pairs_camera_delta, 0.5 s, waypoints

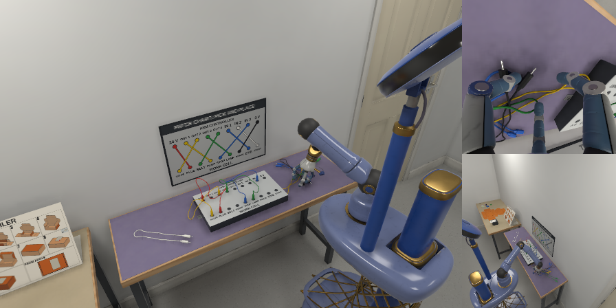R 399 155 1717, -27 83 48, -93 -10 -35, 67, tips 0 -41 147, 36 21 147, -36 21 147. Base. Camera 1157, -6 -82 -57

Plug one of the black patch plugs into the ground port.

position x=-24 y=+4 z=-2 rotation rx=+0.1 ry=+0.0 rz=+0.1 grip=+1 thumb thumb_x=+0 thumb_y=+0 thumb_z=+0 index index_x=+0 index_y=+0 index_z=+0 middle middle_x=-1 middle_y=+1 middle_z=+0 | base forward=+0 left=+0 turn_left=+0.0
